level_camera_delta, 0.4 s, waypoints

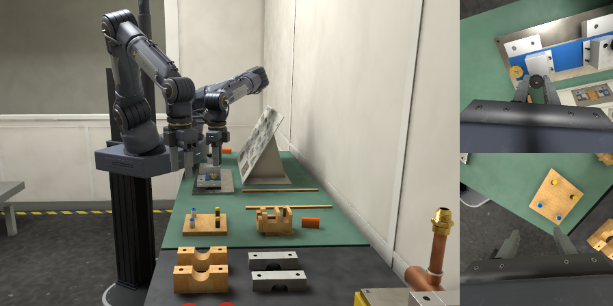R -137 287 978, 0 100 0, 64 0 -77, 62. L -47 346 1290, 1 100 0, 30 0 96, 24. Base. Camera 449, 0 24 97, 100 0 0

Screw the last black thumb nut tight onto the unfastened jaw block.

R500500500 L500501501501605500476 B500500500
